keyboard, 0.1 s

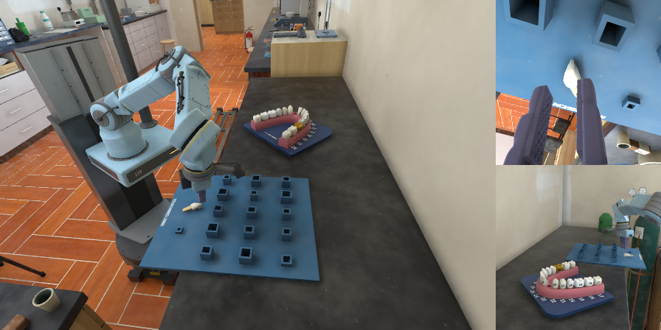R -140 429 443, -12 98 13, 34 17 -93, 23. Camera 491, -4 61 79, 100 6 0

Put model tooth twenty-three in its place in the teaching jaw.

> a3 f2 s1 i1
